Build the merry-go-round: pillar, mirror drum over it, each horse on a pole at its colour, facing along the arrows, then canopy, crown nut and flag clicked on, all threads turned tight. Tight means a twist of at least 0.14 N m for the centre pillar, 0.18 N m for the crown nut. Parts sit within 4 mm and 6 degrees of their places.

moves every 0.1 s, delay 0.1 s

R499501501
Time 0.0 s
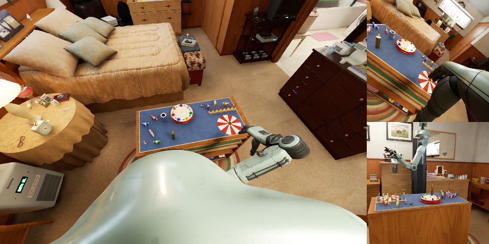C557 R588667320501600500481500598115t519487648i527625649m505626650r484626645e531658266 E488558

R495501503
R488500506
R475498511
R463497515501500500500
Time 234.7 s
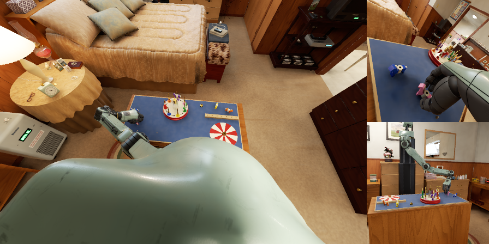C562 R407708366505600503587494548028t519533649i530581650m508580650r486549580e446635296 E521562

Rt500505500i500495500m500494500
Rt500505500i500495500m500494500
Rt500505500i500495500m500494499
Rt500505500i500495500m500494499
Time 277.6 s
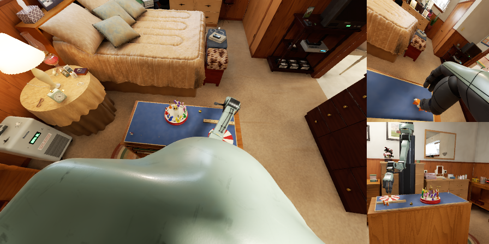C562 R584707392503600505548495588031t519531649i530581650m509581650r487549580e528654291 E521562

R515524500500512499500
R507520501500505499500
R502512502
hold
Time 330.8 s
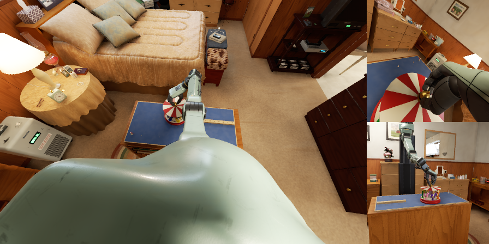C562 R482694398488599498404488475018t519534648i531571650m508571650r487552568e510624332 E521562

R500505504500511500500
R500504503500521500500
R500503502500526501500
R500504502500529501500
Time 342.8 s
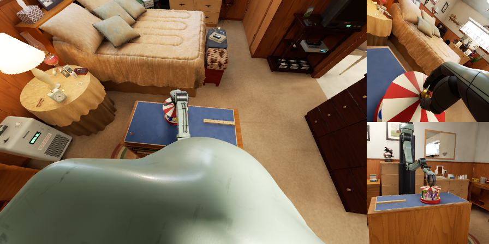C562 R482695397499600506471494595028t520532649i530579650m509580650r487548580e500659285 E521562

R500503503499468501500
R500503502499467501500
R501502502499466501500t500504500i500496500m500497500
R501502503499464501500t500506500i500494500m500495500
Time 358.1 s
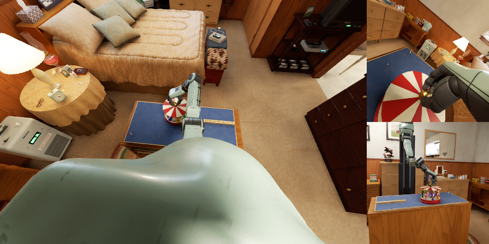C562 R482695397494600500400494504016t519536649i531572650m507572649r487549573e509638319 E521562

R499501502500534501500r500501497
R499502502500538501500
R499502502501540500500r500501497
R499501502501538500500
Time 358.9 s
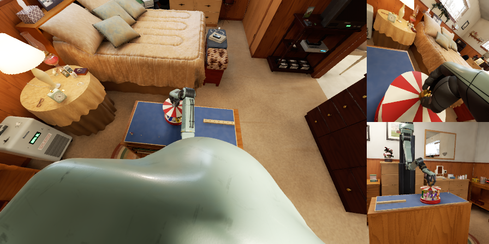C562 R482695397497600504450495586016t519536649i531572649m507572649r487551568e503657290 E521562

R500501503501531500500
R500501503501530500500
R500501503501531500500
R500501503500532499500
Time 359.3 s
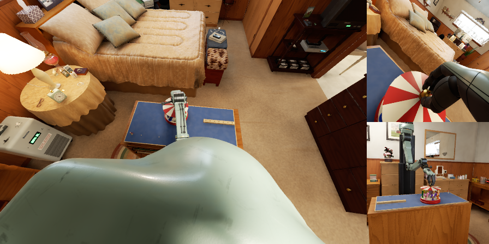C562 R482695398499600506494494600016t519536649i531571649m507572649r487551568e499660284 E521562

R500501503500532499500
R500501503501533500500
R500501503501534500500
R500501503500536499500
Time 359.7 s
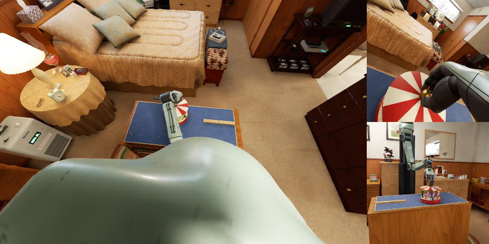C562 R482695397502600505541494591016t519537649i531571649m507572649r487551568e494659286 E521562

R501501503499539499500
R501501503500540499500
R501501503500539499500
R501501503500539500500
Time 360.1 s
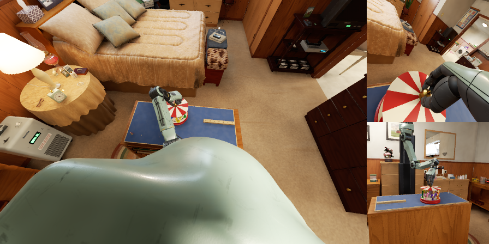C562 R482695397505600503583494555016t519537649i531572650m507572649r487551568e486652298 E521562

R501501503500538500500
R501501503499534499500
R501501503499531499500
R501501504500529500500
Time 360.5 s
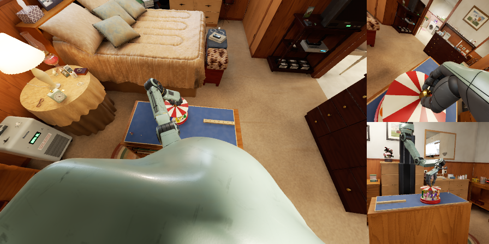C562 R482695397506600501600494503016t519537649i531572650m507572649r487551568e479639314 E521562

R500502505500526500500
R500503506500521500500t502511497i499495498m500497499r500501500
R500503506500512500500t501503500i500499500m500499500r500501500
R500503505499501500500t500499500i500501500m500501500r500499500
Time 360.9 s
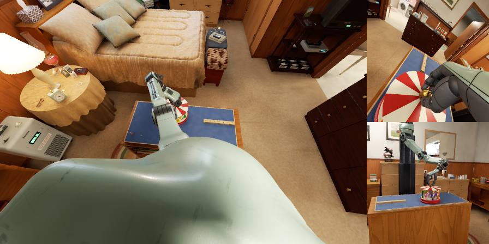C562 R482695398506600499593494465016t518537649i531572649m507572649r487551568e476622329 E521562

R500503504499489500500r500499500
R500503503500480500500t501500500i500501500m500501500
R500502502500475500500t500499500i500501500m500501500
R500502501500471500500t500497500i500504500m500503500
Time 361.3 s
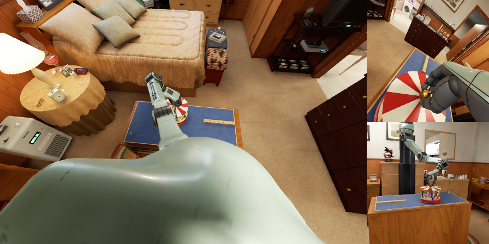C562 R482695398506600499597494477020t519534649i531573650m507574649r487550568e477628324 E521562

R500503501500470500500t499496499i500504500m500504499
R500503501500468500500
R500503502500464500500t500499500i500503500m500502500r500499503
R500503502501461500500t501501500r500499506
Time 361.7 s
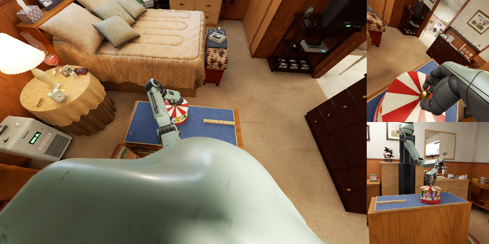C562 R482695398506600501597494522028t519530648i531577650m507578649r487550568e481644309 E521562

R501502502501460500500t501502500i500502500m501501501r500499508
R500502501501462500500r500499507
R500502501501463501500r500499505
R500503502500465501500t500501500
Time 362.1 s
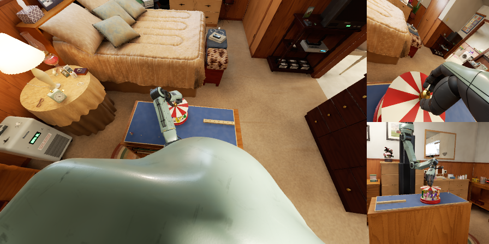C562 R482695398505600504569494573028t519531648i531579650m508579650r487549576e489655293 E521562

R500503502500467500500r500500502
R500503502501468501500
R500502501501469501500
R500502501500470501500
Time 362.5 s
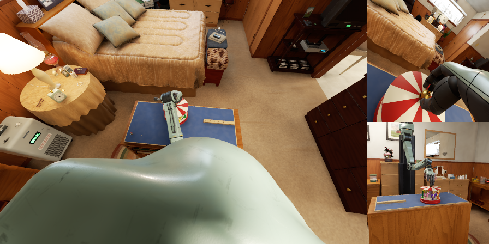C562 R482695398502600506524494597028t519532648i531579650m508579650r487548579e495659285 E521562

R500502502500471501500
R500503502500470501500
R501503502500470501500
R501502502499470501500
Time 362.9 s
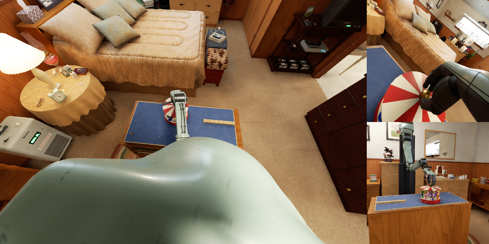C562 R481695398500600506478494597028t519532649i531579650m508579650r487548579e500659285 E521562

R500502502499468501500
R500502502499467501500
R501502502499466501500t500502500i500498500m500498500
R501502502499464501500t500505500i500496500m500495500
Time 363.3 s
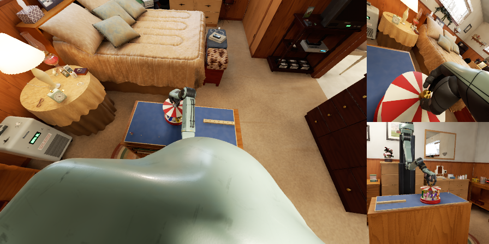C562 R481695397497600505436494576028t519532649i531579650m508579650r487548579e504656293 E521562

R501502502499462500500t500499500
R500502503499462500500t500499500i500496500m500495500
R500502504499463501500i500496500m500495500
R500502503499471501500i500496500m500501500
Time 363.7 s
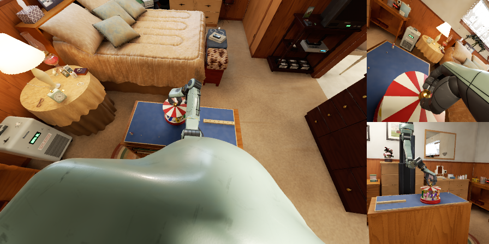C562 R481695397495600503405494530023t519533649i531575650m508574650r487548579e508646310 E521562

R501502502499486500500i500496500m500501500
Ri500495500
Rt500503500i499500500m500499500
R500502503500500500500t500507499i499498499m500497499r500500499
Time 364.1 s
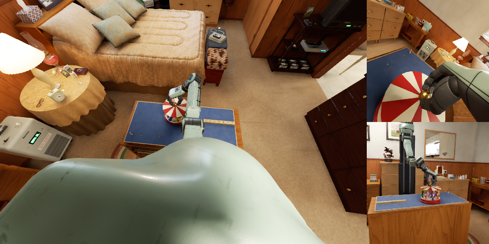C562 R481695397494600500400494504021t520532649i531571650m508574650r487548579e509638319 E521562

Rt500508498m500496498r500500496
Rt500508498i499497499
Rt500509498i499496499m500496499r500500496
R500502504500502500500t500511497i499495498m499495498r500500497
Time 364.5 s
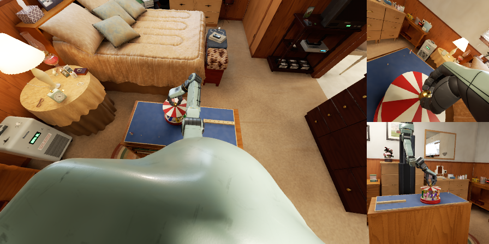C562 R481695397494600500400494504018t520534648i531571650m508573649r487548576e509638319 E521562

R501503504500514500500t501512497r500500497
R501503504500527500500t501513497i499495498m499494498r500501497
R500503503500535500500t500513497i499494498m500494498r500501497
R500503503500539500500t500514497r500501497
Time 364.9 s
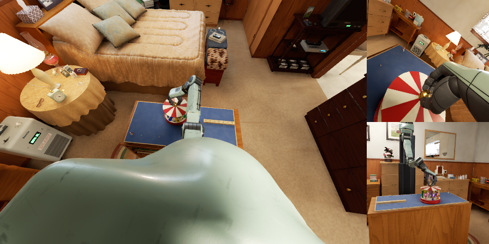C562 R482695397494600501403494524017t520535648i531571649m508573649r487549572e509644312 E521562

R500503503500539500500t500514496r500501497
R500503503501537500500
R501503503501535500500
R501503503501534500500r499502499
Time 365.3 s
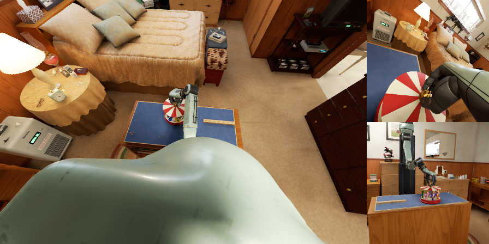C562 R481695398496600504432495573017t519535648i531570649m508573650r487550568e505655296 E521562

R500503503500532500500
R501503503500531500500
R501503503500530499500
R501502502500530499500
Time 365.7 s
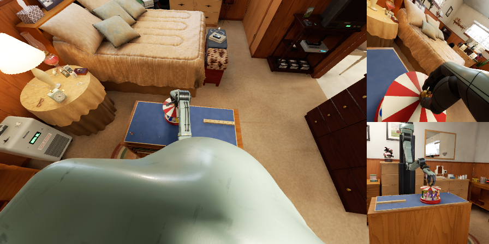C562 R482695398498600505475494597017t519535648i531570649m508573650r486552567e501659286 E521562

R501503503500530500500
R501503503500530500500
R501502502500530499500
R501503502500532499500
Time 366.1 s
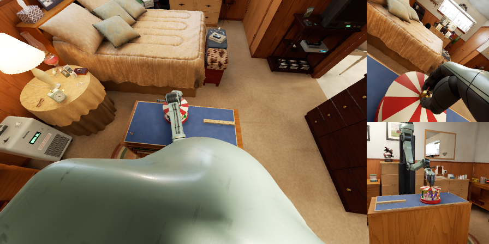C562 R482695398500600506520494598017t519535648i531570649m508572650r486552567e496659285 E521562

R501503502500534499500
R501503502499535499500
R501503502499537500500
R501502502500538500500
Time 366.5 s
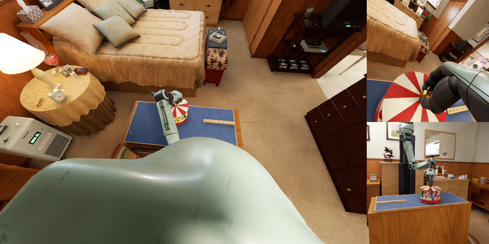C562 R482695398504600505565494576017t519535648i531570649m508573650r486552567e490656292 E521562

R501502502499538500500
R501502502499538500500
R501502502499537499500
R500502502499533499500
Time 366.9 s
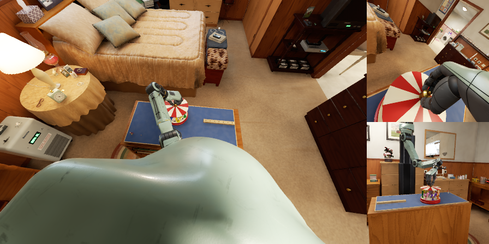C562 R482695398505600502596494527017t519535648i531570649m508573650r486552567e482646307 E521562

R500502503499530500500
R500503503500528501500
R500504504500525501500i499496499m500493497
R499504505500520500500t502510498i499497499m500495498
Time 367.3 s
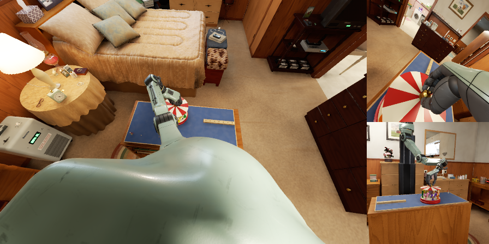C562 R482695398506600499598494480017t518535648i531570649m508573650r486552567e477630323 E521562

R499504505499511500500t500503500i500499500m500498500
R500504505499501500500t500499500i500500499m499500500
R500504504499489500500i500501500m500501500
R500504502500480500500t500499500
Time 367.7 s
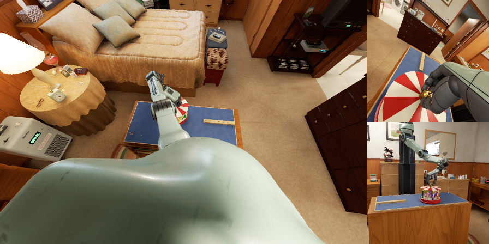C562 R482695398506600498593494463019t518534649i531571649m508574650r486552567e476620330 E521562

R500503501500475500500t500499500i500501500m500501500
R500503501500471500500t500497500i500503500m500503500
R500503501500470500500i500503500
R500503501500468500500
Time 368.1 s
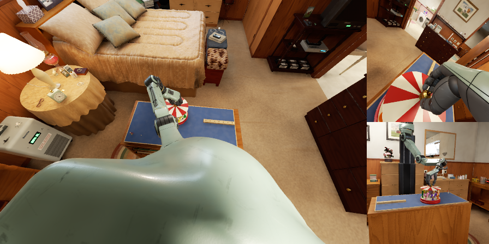C562 R482695398506600500600494498023t518532649i531573649m508576650r486552567e478637317 E521562

R500503501500463500500i500505500m500503500r500498505
R500503501500460500500t501501500r501497508
R500503501501461500500t501502500r501497508
R500503501501463500500r500499506
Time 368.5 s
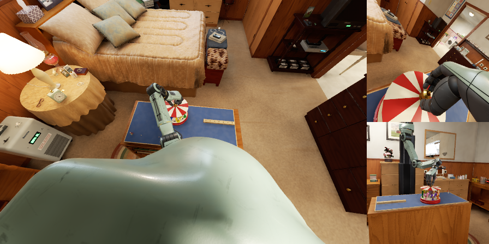C562 R482695398505600502586495550029t519530649i531578649m508579650r486550572e485651300 E521562

R500503501501463500500r500499504
R501502502501465500500i500501500r500500503
R501502502500467501500
R500503501500468501500
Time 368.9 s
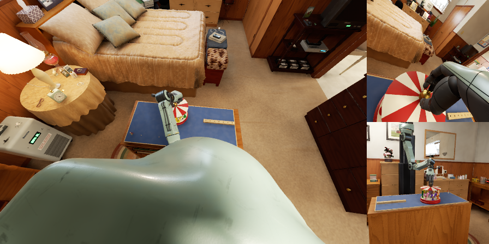C562 R482695398504600505547494588028t519532649i531579649m508580650r487548579e492658288 E521562

R500503501501469501500
R500503502500470501500
R500503502500470501500
R501503502500470501500
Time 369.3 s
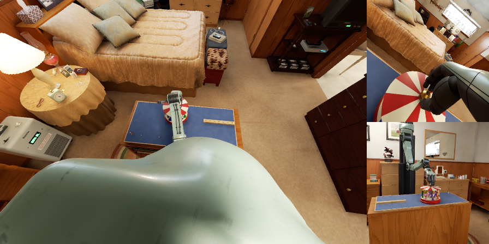C562 R482695398501600506501494600029t520532649i531580649m508580650r487549579e498660284 E521562

R501502502500470501500
R500502502499469501500
R500502502499468501500
R501503502499468501500
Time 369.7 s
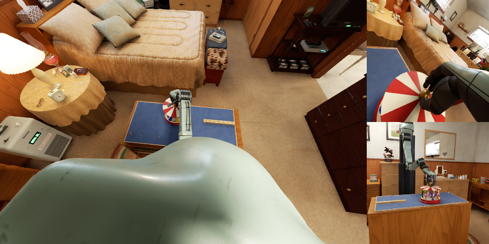C562 R482695398498600506456494590029t520532649i531580649m508580650r487549579e502658288 E521562

R501503502499466501500i500499500m500497499
R500502502499463501500i500497500m500494499
R500502502499462501500m500495500
R501502502499462500500i500496500m500496500
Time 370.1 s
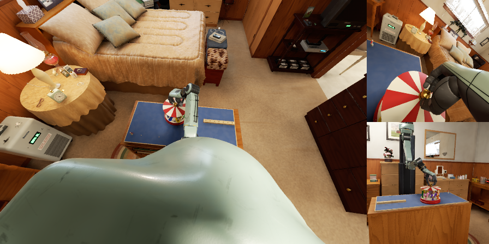C562 R481695397496600504417494556026t520532649i531579650m508577649r487549579e507652301 E521562

R501502503499463500500i500496500m500496500
R500502503499472501500m500495500
R500502503499486501500i500496500m500501500
R501503502499496500500i500496500
